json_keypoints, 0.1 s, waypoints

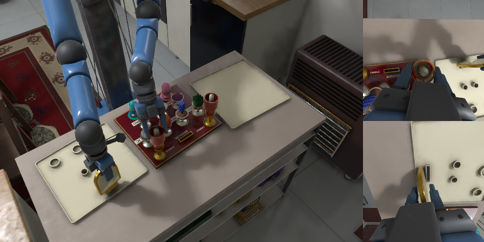R 637 -409 118, 0 -1 -100, -99 -17 0, 32. L 635 -188 164, 46 -12 -88, -27 -96 0, 55. Base. Camera 1229 -521 1029, -51 38 -77, 62 78 -2
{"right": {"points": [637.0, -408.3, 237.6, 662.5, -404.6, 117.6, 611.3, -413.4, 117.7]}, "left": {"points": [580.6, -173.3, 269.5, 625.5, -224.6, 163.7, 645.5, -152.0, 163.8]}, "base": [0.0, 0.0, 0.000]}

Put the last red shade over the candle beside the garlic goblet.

{"right": {"points": [637.3, -408.4, 238.1, 650.4, -406.7, 118.1, 623.8, -411.4, 118.1]}, "left": {"points": [580.9, -173.5, 269.1, 623.4, -232.3, 163.1, 647.6, -144.2, 163.3]}, "base": [-0.3, 0.1, 0.000]}
